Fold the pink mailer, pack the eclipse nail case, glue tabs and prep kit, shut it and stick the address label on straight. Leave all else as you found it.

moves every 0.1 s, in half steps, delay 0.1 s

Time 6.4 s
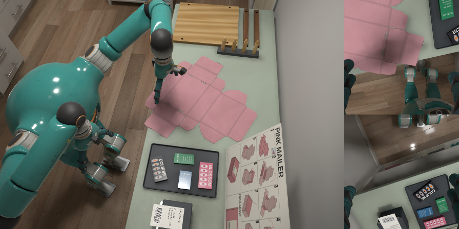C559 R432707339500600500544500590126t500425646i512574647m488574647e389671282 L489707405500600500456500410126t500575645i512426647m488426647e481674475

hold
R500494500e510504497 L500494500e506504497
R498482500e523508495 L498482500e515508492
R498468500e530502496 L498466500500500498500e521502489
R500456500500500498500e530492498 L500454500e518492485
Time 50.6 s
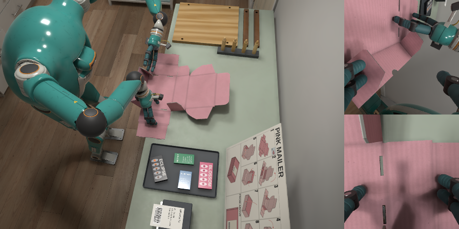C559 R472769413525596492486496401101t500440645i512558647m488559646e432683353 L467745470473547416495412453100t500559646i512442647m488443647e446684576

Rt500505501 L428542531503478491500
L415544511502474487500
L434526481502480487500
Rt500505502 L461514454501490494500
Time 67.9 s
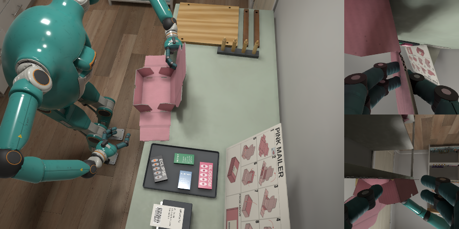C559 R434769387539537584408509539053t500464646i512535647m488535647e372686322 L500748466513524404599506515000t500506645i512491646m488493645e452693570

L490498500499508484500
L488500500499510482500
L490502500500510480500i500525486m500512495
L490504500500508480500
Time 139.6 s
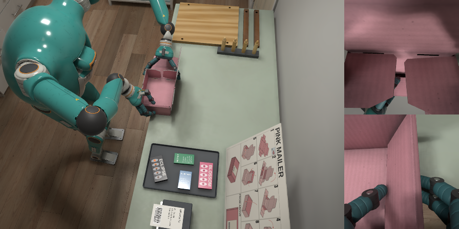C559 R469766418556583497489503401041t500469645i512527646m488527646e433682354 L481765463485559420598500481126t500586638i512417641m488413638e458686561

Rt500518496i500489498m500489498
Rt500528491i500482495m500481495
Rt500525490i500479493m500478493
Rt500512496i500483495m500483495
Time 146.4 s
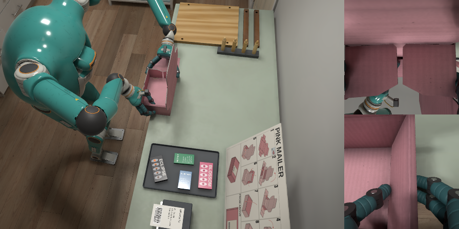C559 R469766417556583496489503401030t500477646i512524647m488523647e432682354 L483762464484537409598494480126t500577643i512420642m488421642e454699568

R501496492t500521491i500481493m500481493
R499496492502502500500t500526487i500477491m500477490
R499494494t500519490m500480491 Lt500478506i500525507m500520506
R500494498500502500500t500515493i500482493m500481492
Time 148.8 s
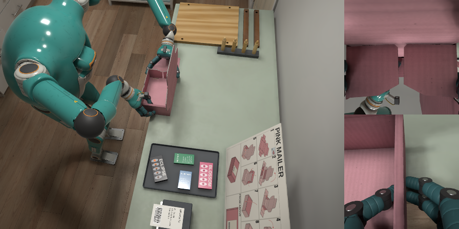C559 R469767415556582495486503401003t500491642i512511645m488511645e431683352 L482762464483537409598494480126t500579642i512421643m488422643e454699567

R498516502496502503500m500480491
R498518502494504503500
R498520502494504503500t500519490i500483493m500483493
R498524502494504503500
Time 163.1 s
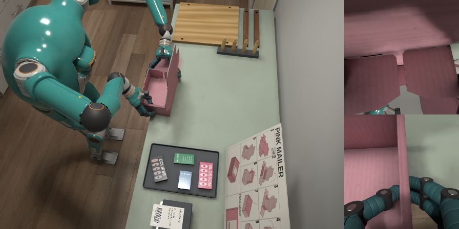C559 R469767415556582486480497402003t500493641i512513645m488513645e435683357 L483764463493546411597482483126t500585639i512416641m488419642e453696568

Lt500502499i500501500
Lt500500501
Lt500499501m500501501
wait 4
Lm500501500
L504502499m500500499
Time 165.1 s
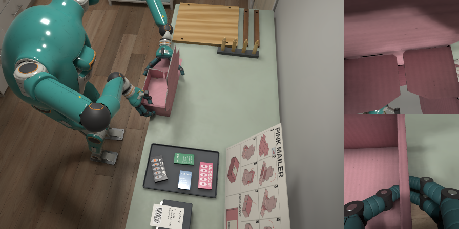C559 R469767415556582486480497402003t500493641i512513645m488513645e435683357 L483764463493546412597482483126t500599628i512401631m488403632e453696568

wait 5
L504498511t500491508i500509506m500509506
L507496527t500488510i500513508m500513508
L509494539t500487510i500512507m500512508
L508492543502500500500t500486510i500509506m500510507
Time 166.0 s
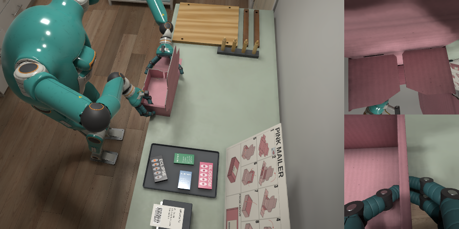C559 R469767415556582487480497402003t500493641i512513645m488513645e435683357 L484763469493546411597482483126t500589637i512412638m488413638e451695571

L496482547506502497500t500487508i500512508m500512508
L482472550511506492500t500487505i500511507m500513506
L472464548516508489500t500488502i500513505m500514504
L467460540520508486500t500493501i500513503m500512502
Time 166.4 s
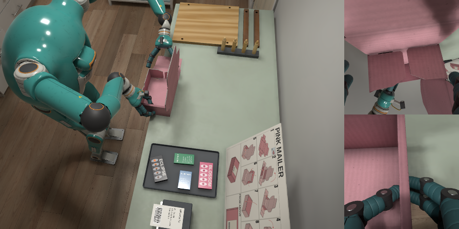C559 R469767415556582486480497402003t500493641i512513645m488513645e435683357 L481757479493553416595478478126t500572645i512424645m488428646e445685577

L468452524523510482500t500499500m500513500e472422513
L469444510527514479500i500513500m500510500
L476442492530516476500t500498500i500505500m500505500
L482446479530514476500t500490500i500505500m500503500
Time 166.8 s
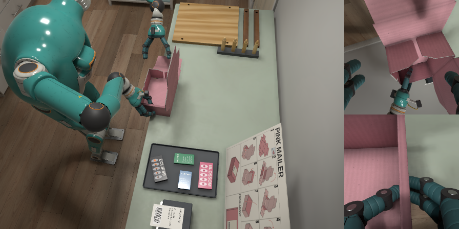C559 R469767415556582486480497402003t500493641i512513645m488513645e435683357 L474746482496570429588469464114t500570645i512439647m488440647e440668578

L490454467531514478500t500492501i500501500m500501500
L495462458531514478500t500494502i500508501m500508501e520434444
L501472447530514476500t500500499i500503500m500501500e529436424
L506484440530514474500t500497499e536442406
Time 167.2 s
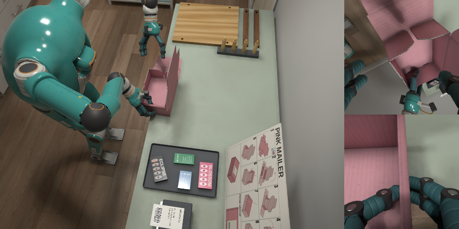C559 R469767415556582486480497402003t500493641i512513645m488513645e435683357 L472738474503585447577464448101t500562647i512443647m488445647e444653566

L510492431530512474500m500498500e538448394
L513498427528512477500t500489502i500508501m500507501e534450380
L513506427529512479500t500499500i500499500m500499500
L512512429527512479500e521474378
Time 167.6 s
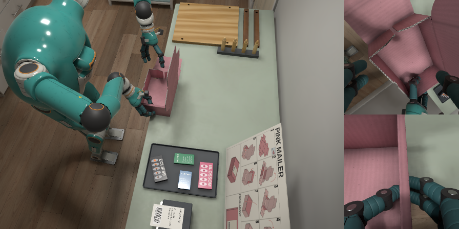C559 R469767415556582486480497402003t500493641i512513645m488513645e435683357 L475737459514593466565465432092t500555647i512446647m488446647e451642540

L510520431525510479500e523500390
L512526433523510482500e517506391
L513532437519510482500e507506389
L510538439518508485500
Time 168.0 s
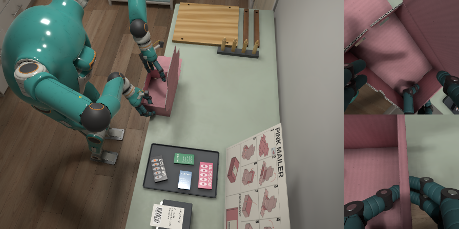C559 R469767415556582486480497402003t500493641i512513645m488513645e435683357 L477743445526595481554470421100t500559646i512442647m488443647e455643515

L506548454512506490500
L504556467507504493500
L504558479
L505550485
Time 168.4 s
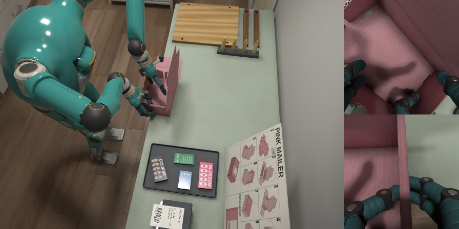C559 R469767415556582486480497402003t500493641i512513645m488513645e435683357 L478754437531594487550473418100t500559646i512442647m488443647e457650500

L508540488
L512528490
L509516494
Le497498492
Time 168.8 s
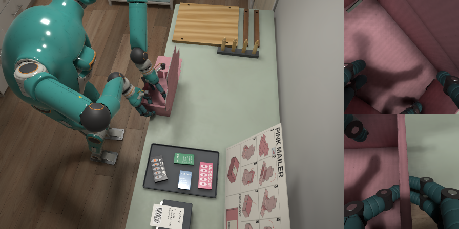C559 R469767415556582486480497402003t500493641i512513645m488513645e435683357 L480761435531594487550472418100t500559646i512442647m488443647e458655497

hold
hold
hold
hold
L508500499
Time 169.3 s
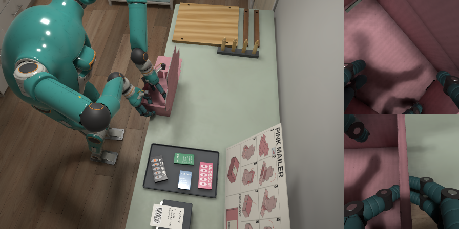C559 R469767415556582486480497402003t500493641i512513645m488513645e435683357 L480761435531594487550472418100t500559646i512442647m488443647e458654497

L513500496
hold
L504502499
hold
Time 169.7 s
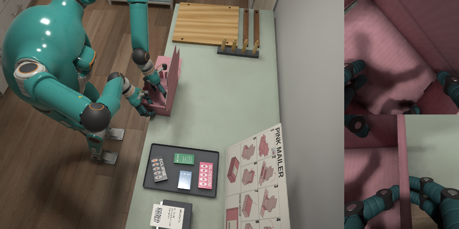C559 R469767415556582486480497402003t500493641i512513645m488513645e435683357 L481761434531594487550472418100t500559646i512442647m488443647e458655497

hold
L506500499
L508500499
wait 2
L506502499
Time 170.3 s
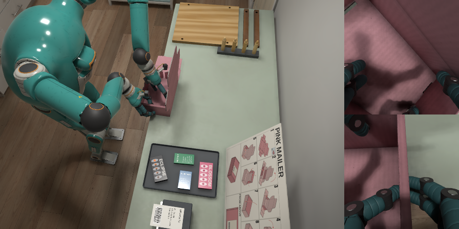C559 R469767415556582486480497402003t500493641i512513645m488513645e435683357 L482761434531594487550472418099t500558646i512442647m488443647e458655497

L510502498
Lt500502500
hold
hold
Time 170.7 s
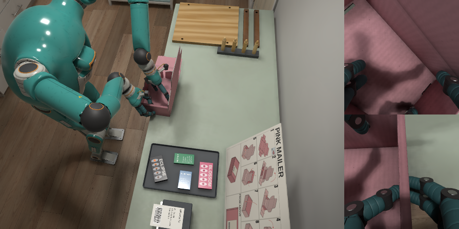C559 R469767415556582486480497402003t500493641i512513645m488513645e435683357 L483761434531594486550472418099t500558646i512442647m488443647e459655497

L488484502501498506500t500502499
L476464502504498511500
L475450498506498525500
L478444492507498539500t500499500
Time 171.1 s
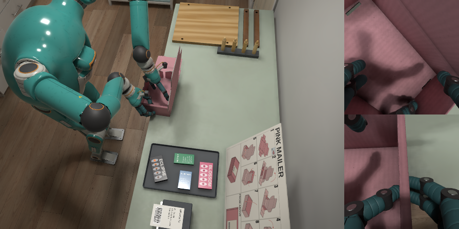C559 R469767415556582487480497402003t500493641i512513645m488513645e435683357 L479755434525596489552477418101t500560645i512442647m488442647e459653501

L476452480508496547500
L470468467510496547500
L469490461509498541500
L471508462506498533500
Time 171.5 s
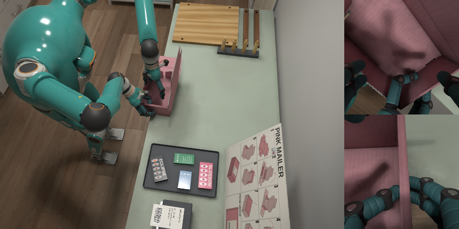C559 R469767415556582486480497402003t500493641i512513645m488513645e435683357 L472746429492600495558501418100t500559645i512442647m488442647e462661499

L484522478503498520500
L497528496
L501520504
hold
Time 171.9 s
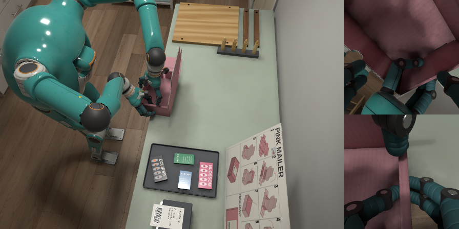C559 R469767415556582486480497402003t500493641i512513645m488513645e435683357 L469749425480598496558509419100t500559645i512442647m488442647e463666496

L502512502t500500501
hold
hold
hold
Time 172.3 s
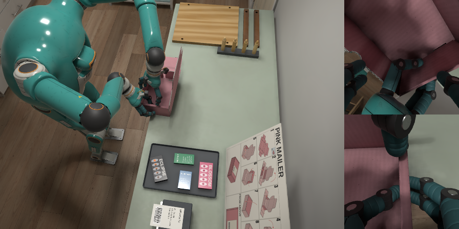C559 R469768415556582486480497402003t500493641i512513645m488513645e435683357 L469749425481598495558507419100t500559645i512442647m488442647e463666496

L502502500
L502496498
L501494494
L501498494
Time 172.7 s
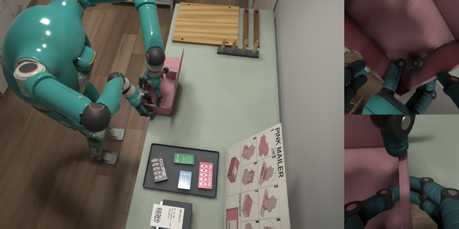C559 R469767415556582486480497402003t500493641i512513645m488513645e435683357 L469749425480598496558509419100t500559646i512442647m488442647e462666495

L502508498
L502516502
L503520506
L504526511
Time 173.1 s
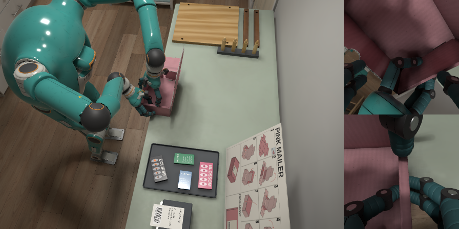C559 R469767415556582486480497402003t500493641i512513645m488513645e435683357 L468749424480598496558508419101t500560646i512442647m488442647e462667495

L504526511t500499500
hold
Lt500497501
L505522507
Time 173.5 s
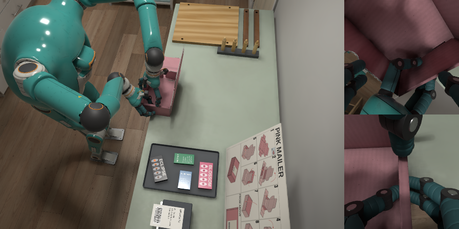C559 R469767415556582486480497402003t500493641i512513645m488513645e435683357 L468750425482598493557505418102t500561645i512442647m488442647e463666497

L505524507509498505500t500497501
L506532511t500497501
L505540515
L505540517t500496502
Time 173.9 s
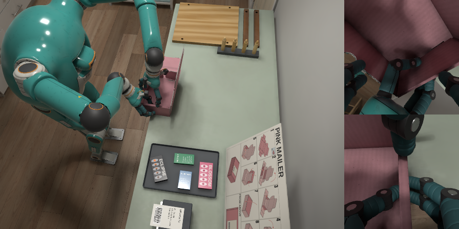C559 R469767415556582486480497402003t500493641i512513645m488513645e435683357 L468751425483598492557503418103t500562644i512442647m488442647e463667497

Lt500494503
Lt500493503
Lt500492503
L506532513t500491503
L506522509t500490503
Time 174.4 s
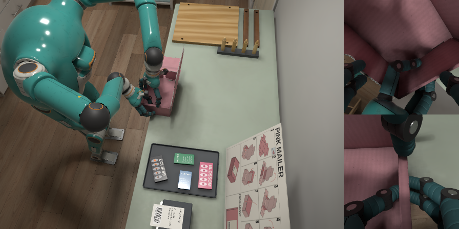C559 R469767415556582486480497402003t500493641i512513645m488513645e435683357 L469751425483598491557502418104t500563645i512442647m488442647e463667498

L503514508
L503504504t500490502
L500498502t500490502
L500498502
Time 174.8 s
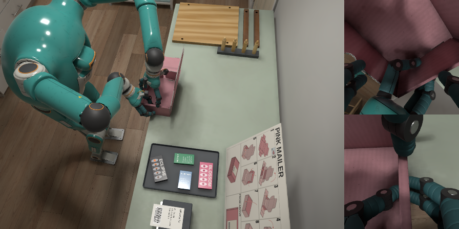C559 R469768415556582487480497402003t500493641i512513645m488513645e435683357 L469750424482598494557506418102t500561646i512442647m488442647e463667496

Lt500490501
hold
hold
L499502508t500492500
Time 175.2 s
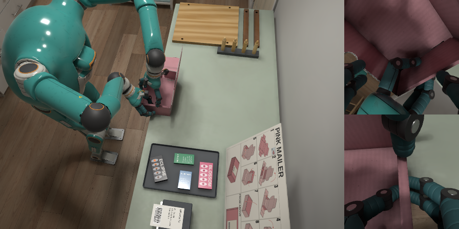C559 R469767415556582487480497402003t500493641i512513645m488513645e435683357 L469750424481598496558508419099t500558646i512442647m488442647e462667495

L500500510
L502510512
L502522512t500494500
L502524512t500496500
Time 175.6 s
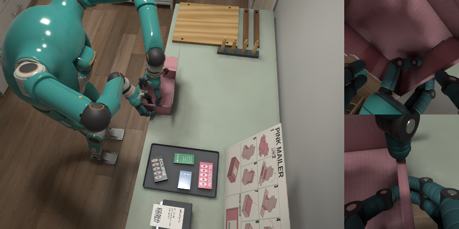C559 R469767415556582487481498402003t500493641i512512645m488513645e435683357 L469749425481598495557507418097t500556646i512442647m488442647e463667496

hold
Lt500496501
Lt500496501
L504522509t500497501
